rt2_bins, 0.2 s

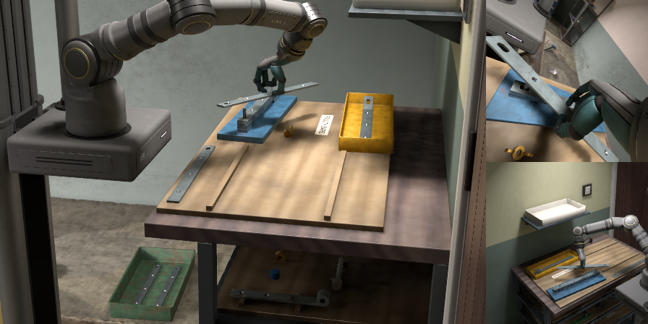R 404 233 97, 1 -3 -100, -84 55 -2, 8, tips 15 22 91, 14 54 92, 5 31 60. Base. Camera 714 -1591 622, -19 92 -35, 98 20 0

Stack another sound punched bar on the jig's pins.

0 116 154 126 127 127 173 255 128 128 128 128 128 128 128 128 128 128 128 128
